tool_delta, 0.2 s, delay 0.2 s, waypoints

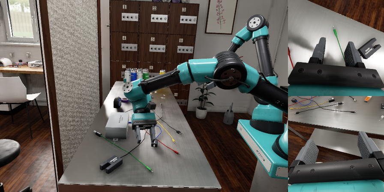R 438 317 1336, -86 38 -35, -38 -1 93, 94. L 24 389 680, 16 64 -75, -98 -1 -21, 46. Camera 479, 1 30 95, 100 -4 0

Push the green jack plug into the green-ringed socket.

R500500500 L521502534526502480500
